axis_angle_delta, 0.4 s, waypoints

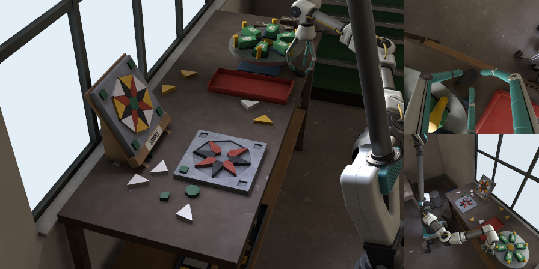R 593 -713 839, -1 0 -100, -8 100 0, 51, tips 0 -32 199, 28 16 199, -28 16 199. Base. Camera -59 1149 1974, 42 -67 -61, -85 -52 -1

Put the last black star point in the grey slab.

position: 0.0 0.0 -2.4; gripper: 5.0; thumb: 0.0 0.0 0.0; index: 0.0 0.0 0.0; middle: 0.0 0.0 0.0
base: 0.0 0.0 0.0
